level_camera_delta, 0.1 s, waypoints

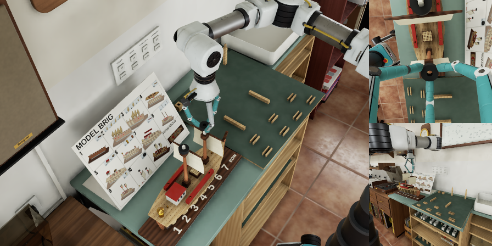R 7 986 821, -2 100 0, -31 0 95, 25, tips 0 -21 198, 16 9 198, -16 8 198. Base. Camera 2112, -4 76 64, 100 6 0

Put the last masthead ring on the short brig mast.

R500511498500500500485t500521493i471485486m530484486 B500500500
